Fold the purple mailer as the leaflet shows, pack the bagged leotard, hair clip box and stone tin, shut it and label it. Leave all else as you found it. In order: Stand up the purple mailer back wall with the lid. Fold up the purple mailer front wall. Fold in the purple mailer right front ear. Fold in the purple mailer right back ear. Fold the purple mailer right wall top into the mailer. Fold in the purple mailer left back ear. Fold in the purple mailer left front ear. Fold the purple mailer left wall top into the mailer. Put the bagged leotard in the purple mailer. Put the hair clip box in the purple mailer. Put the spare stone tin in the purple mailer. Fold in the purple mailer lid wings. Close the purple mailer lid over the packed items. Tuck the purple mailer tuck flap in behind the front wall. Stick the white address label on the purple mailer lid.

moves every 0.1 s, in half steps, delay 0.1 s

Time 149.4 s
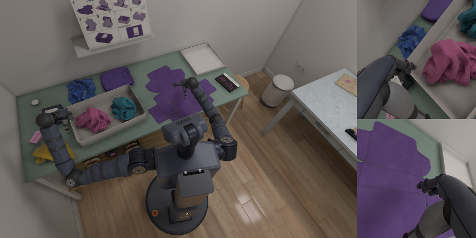C557 R523771485500600500483500598096t515488623i521606624m504606625r487607622l472604602e577776429 L356750400500600500517500402096t515512623i521394624m504394625r487393622l472396602e384753323

hold
R500496500 L500496500
R500486500e500486500 L500484500e500486500
R500470500e500470500 L500470500e500470500
R502456500e500458500 L502458500e500458500
R502448500e499452502 L502448500e498452500
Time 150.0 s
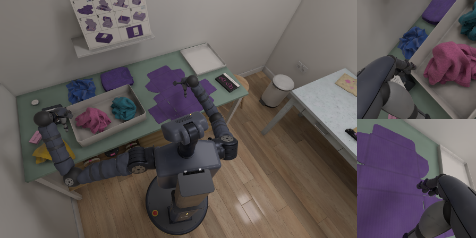C557 R523763485500600500483500598096t515488623i521606624m504606625r487607622l472604602e577770429 L356742400500600500517500402096t515512623i521394624m504394625r487393622l472396602e384747323

R500450500e499454502 L500448500e499452502
R500458500e500458500 L500456500e500458500
R500458500e500458500 L500458500e500458500
R500458500e500458500 L500458500e500458500
R500456500e500458500 L500458500e500458500
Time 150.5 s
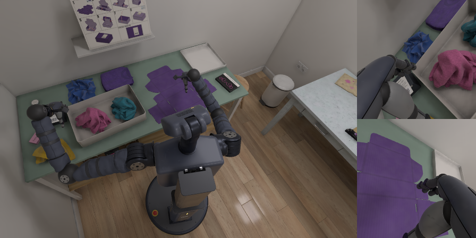C557 R523752485500600500483500598096t515488623i521606624m504606625r487607622l472604602e577758429 L356731400500600500517500402096t515512623i521394624m504394625r487393622l472396602e384735323

R500458500e500458500 L500458500e500460500
R500460500e500460500 L500460500e500460500
R502462500e502462500 L502462500e501462498
R502464500e501464498 L502464500e501464498
R500470500e503466495 L500470500e503468497
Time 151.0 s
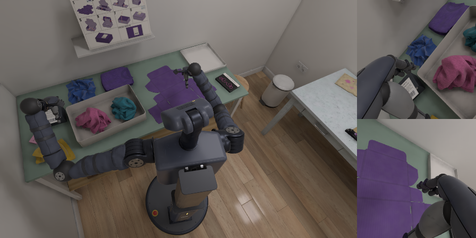C557 R523741485500600500483500598096t515488623i521606624m504606625r487607622l472604602e577747429 L356720400500600500517500402096t515512623i521394624m504394625r487393622l472396602e384724323

R500484500e503480495 L500484500e503480497
hold
hold
L500498500
hold
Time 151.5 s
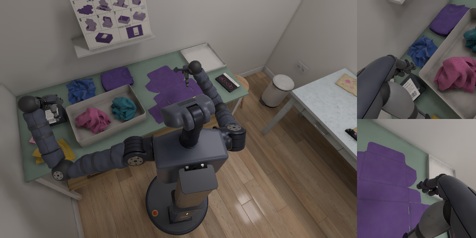C557 R523739485500600500483500598096t515488623i521606624m504606625r487607622l472604602e577745428 L356718400500600500517500402096t515512623i521394624m504394625r487393622l472396602e384721323

hold
L502500500
L505504503
L512514507496498499500
L521522511493496496500e501510506
L531530517492496494500e503518512
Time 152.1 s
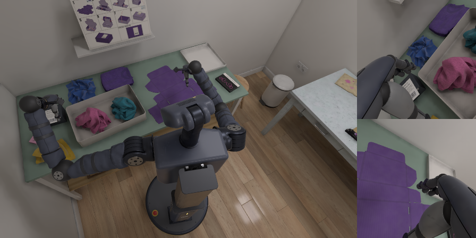C557 R523739485500600500483500598096t515488623i521606624m504606625r487607622l472604602e577745429 L357720401501600498518498402096t515512623i521394624m504394625r487393622l472396602e384722323

L538538524490496494500e504522516
L548546528488496495500e504524518
L559548531488496495500e505526519
L569552533488496495500e506528523
L579552537488496495500e506530527
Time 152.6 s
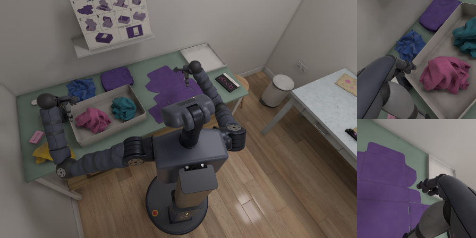C557 R523739485500600500483500598096t515488623i521606624m504606625r487607622l472604602e577745429 L370732407506599488522487403096t515512623i521394624m504394625r487393622l472396602e385729328

L587550539491496496500e508530533
L596546539491498498500e509528537
L603544535493500497500e512530540
L606538532494500499500e510526543
L610534530496502501500e511522545
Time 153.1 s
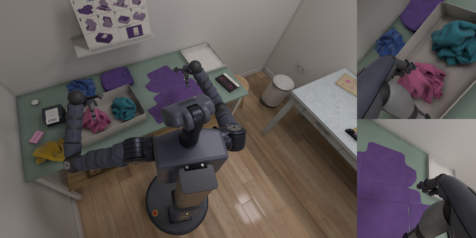C557 R523739485500600500483500598096t515488623i521606624m504606625r487607622l472604602e577745429 L396745417509598480523478405096t515512623i521394624m504394625r487393622l472396602e388736339

L609528526
L605522518500504502500
L599516512502506501500e511510545
L592512507502506501500e508504541
L583508503504504501500e507500537
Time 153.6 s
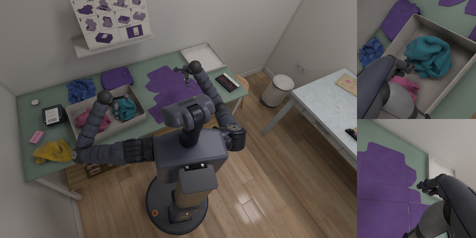C557 R523739485500600500483500598096t515488623i521606624m504606625r487607622l472604602e577745429 L424751423506598479521478405096t515512623i521394624m504394625r487393622l472396602e391740351

L572506500505504503500e508502535
L561504496504504501500e509502531
L549502497504504501500e508502525
L534502496e504500518
L522500497502502500500e503498512
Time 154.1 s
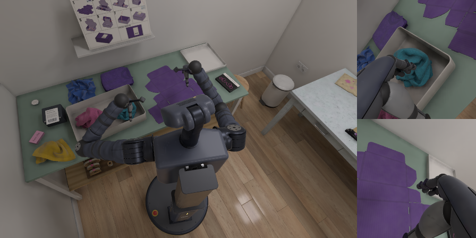C557 R523739485500600500483500598096t515488623i521606624m504606625r487607622l472604602e577745429 L441753422503598483518482403096t515512623i521394624m504394625r487393622l472396602e393740359

L510500498
hold
L500500500
hold
hold
R501500498
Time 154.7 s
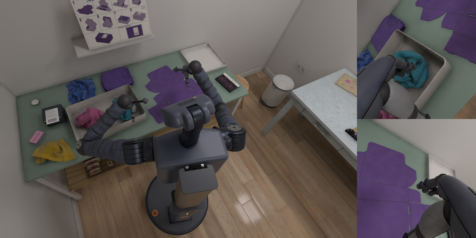C557 R523739485500600500483500598096t515488623i521606624m504606625r487607622l472604602e577745429 L443753422503599483517483403096t515512623i521394624m504394625r487393622l472396602e393740359

R511504495
R526510490499502502500e533508492
R545516481497504505500e556510487
R563520471496504507500e573514479
R575524460495502505500e587514469
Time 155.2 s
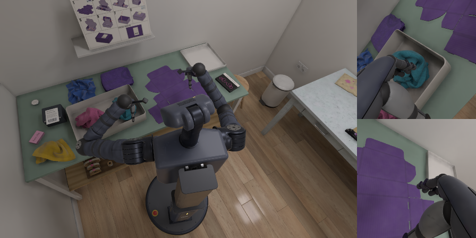C557 R532742481497600498485501599096t515488623i521606624m504606625r487607622l472604602e588747425 L443753422503598483517483403096t515512623i521394624m504394625r487393622l472396602e393740359

R578524447495502503500e600508462
R579524434492502502500e604502455
R576524422490500500500e605494449
R571524416489498496500e602486445
R564522413488496495500e592478445
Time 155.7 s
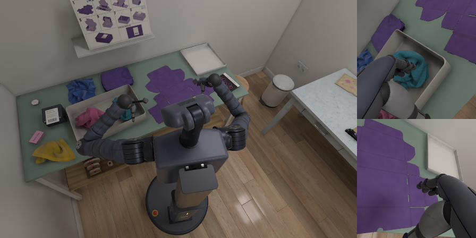C557 R553749462496600492485508599096t515488623i521606624m504606625r487607622l472604602e616747413 L443753422503598483517483403096t515512623i521394624m504394625r487393622l472396602e393740359

R553518418488496493500e579474451
R540514427490496492500e562472459
R531510439490498492500e546474469
R519508459493498496500e530482479
R509504479495498497500
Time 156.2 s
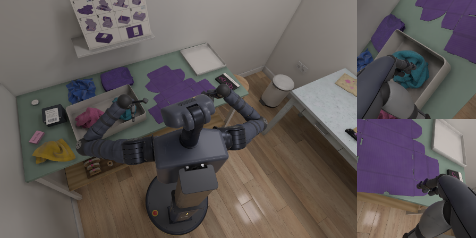C557 R563753444502599484483516597096t515488623i521606624m504606625r487607622l472604602e631741402 L443753422503599483517483403096t515512623i521394624m504394625r487393622l472396602e393740359

hold
hold
hold
hold
B500500499
B500500494
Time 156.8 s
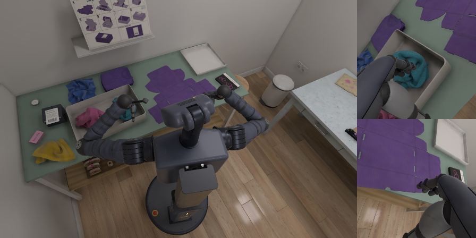C557 R564753443503598483483518597096t515488623i521606624m504606625r487607622l472604602e632740402 L443753422503599483517483403096t515512623i521394624m504394625r487393622l472396602e393740359

B500500486
B500500477
B500500469
R502500500 B500500462
R502500500 L502500501 B500500456
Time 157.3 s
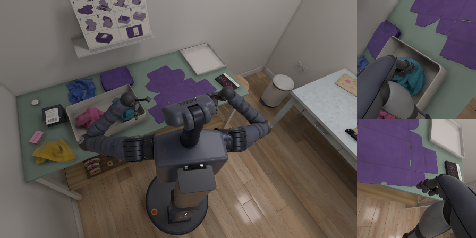C557 R572753440502598482490518598096t515488623i521606624m504606625r487607622l472604602e638740391 L450753428502599483509483402096t515512623i521394624m504394625r487393622l472396602e396740371

B500500449
R502500500 B500500443
B500500438
R501500498 B500500433
B500500428
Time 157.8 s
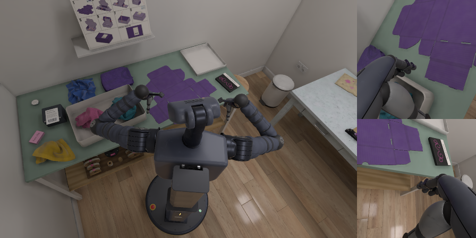C557 R594753427498598482511518598096t515488623i521606624m504606625r487607622l472604602e648740364 L472753441498598483489483402096t515512623i521394624m504394625r487393622l472396602e408740398

B500500424
B500500422
B500500419
B500500417
B500500416
